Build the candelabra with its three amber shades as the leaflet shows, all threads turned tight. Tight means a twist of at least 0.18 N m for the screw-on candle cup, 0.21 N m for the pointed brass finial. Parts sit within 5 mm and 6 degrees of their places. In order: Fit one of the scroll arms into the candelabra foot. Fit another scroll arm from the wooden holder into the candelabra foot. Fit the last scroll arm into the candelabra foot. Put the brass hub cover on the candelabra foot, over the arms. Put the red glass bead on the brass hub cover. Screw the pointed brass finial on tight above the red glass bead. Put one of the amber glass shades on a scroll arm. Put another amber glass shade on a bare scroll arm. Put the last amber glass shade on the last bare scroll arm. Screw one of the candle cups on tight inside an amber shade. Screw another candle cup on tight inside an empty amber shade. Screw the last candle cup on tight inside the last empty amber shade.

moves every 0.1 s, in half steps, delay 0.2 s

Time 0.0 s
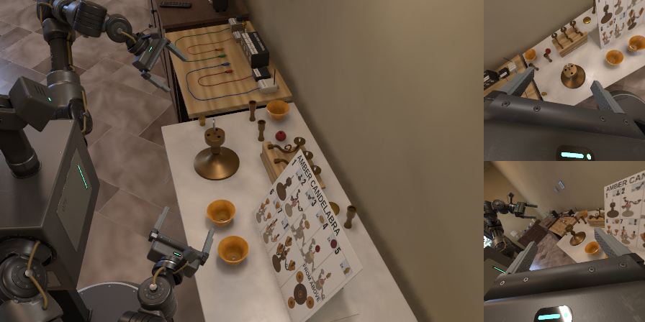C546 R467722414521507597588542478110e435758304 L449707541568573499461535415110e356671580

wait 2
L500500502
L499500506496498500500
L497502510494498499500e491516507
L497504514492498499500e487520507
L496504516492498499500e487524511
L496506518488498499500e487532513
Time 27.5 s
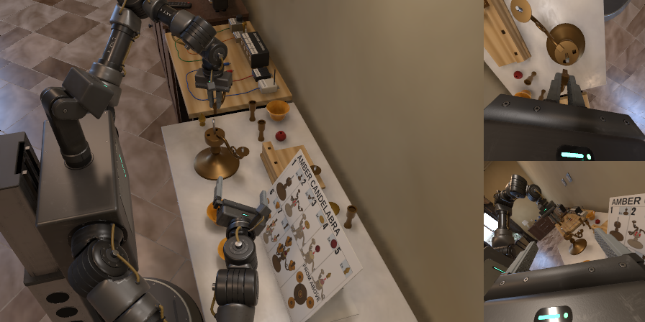C546 R498722441501507600591542496110e489758326 L476743546500600500403500525014e421659572

L500560500e522546526
L500562500e522544522
L500550500e517530512
L500534500e509518509
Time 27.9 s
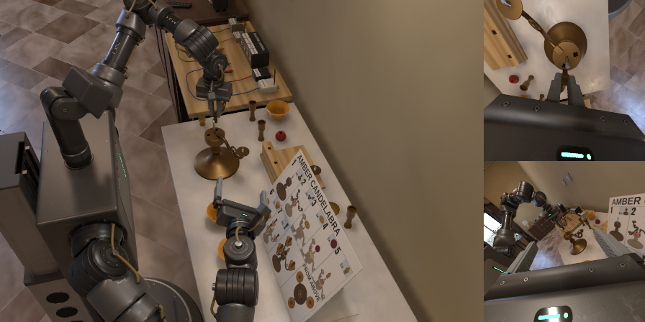C546 R498722441501507600591542496110e489758326 L476754546500600500403500526014e424666576

L500520500e506510505
L500514500e504506502
L500510500e504504500
Le502500500
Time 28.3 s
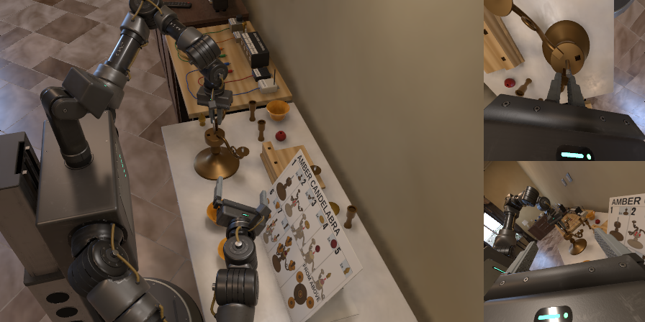C546 R498722441501507600591542496110e489758326 L476761546500600499403500526014e427671578

hold
hold
hold
L500508500
L500518500e507520509
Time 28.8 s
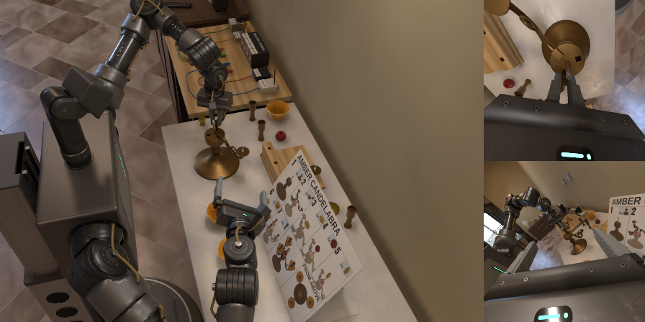C546 R498722441501507600591542496110e489758326 L476762546500600500403500526014e428671578

L500526500e509528513
L500524500e509528511
L500516500e505516507
L500508500500500498512e502506502
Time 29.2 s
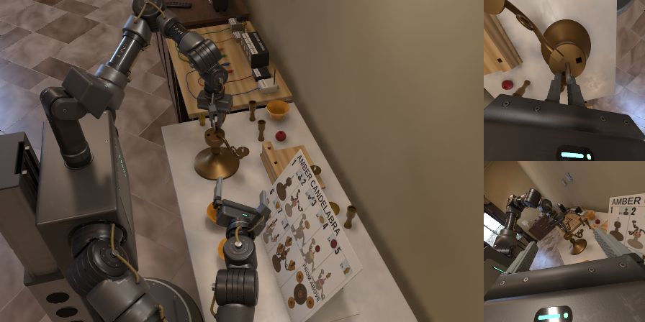C546 R498722441501507600591542496110e489758326 L476765546500600500403500526014e429675580

hold
hold
hold
hold
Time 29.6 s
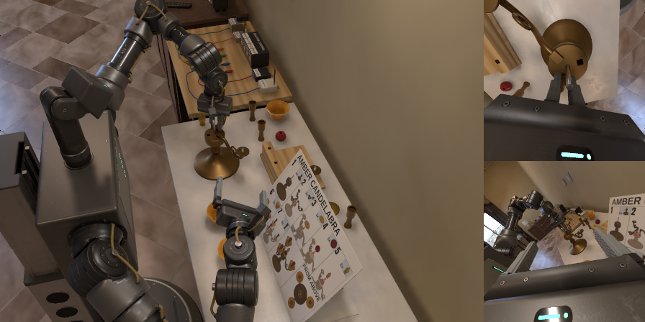C546 R498722440501507600591542496110e489758326 L476767546500600499403501526022e429677581

hold
L500484500
L500466500
L500450500
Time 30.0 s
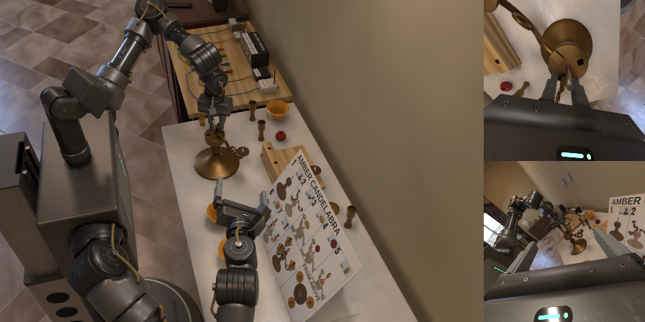C546 R498722441501507600591542496110e489758326 L476768546500600500403500526026e430677581

L500438500
L502426498500494502500
L507422495500482502500
L515442489500460500500
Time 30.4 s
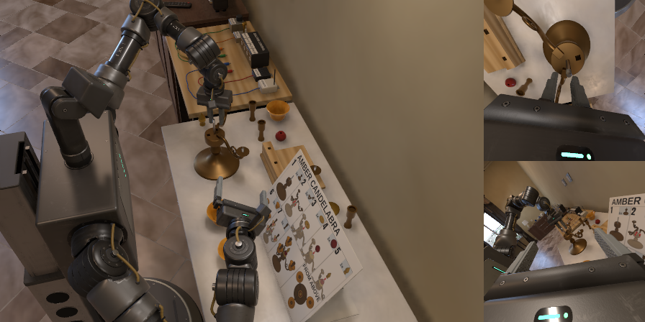C546 R498722441501507600591542496110e489758326 L476759546501600500403501526026e427672580

L524470484500438500500e514480477
L530490483500426500500
L532498483500422500500
L530502481500422500500
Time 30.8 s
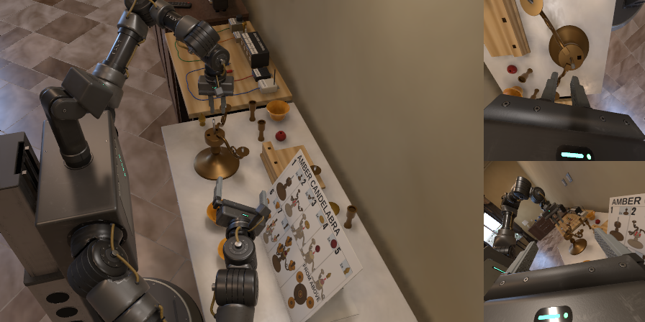C546 R498722440501507600591542496110e489758326 L478747545501600499400501507026e426666576

L528504481498420500500e527486475
L528506481498422500500e523486474
L530510481500420498500e526496478
L530514481500422498500
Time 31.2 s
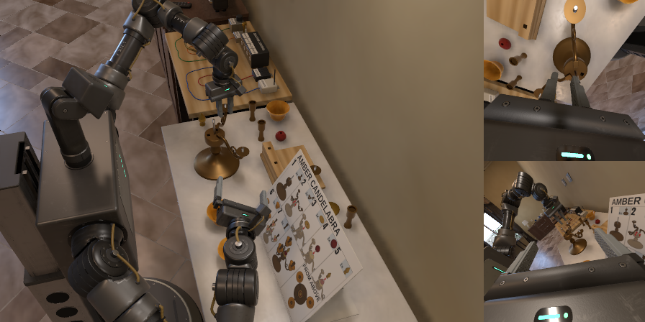C546 R498722441501507600591542496110e489758326 L485747541500600499415500448026e432665571

L530514481500420498503
L530514481500422500500
L530514481500422500500
L530516481500422498500
